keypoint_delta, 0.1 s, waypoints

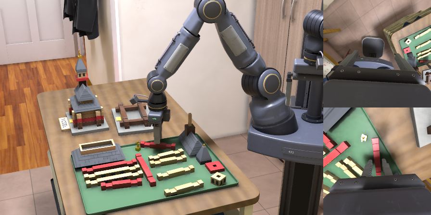R -25 792 1450, 0 100 0, 19 0 98, 28. L 409 519 1145, 0 100 0, -97 0 25, 110. Base. Camera 838, -1 42 91, 100 1 0

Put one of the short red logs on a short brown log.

R500500500499500500499500500 L500500500500499499500499499 B500500500
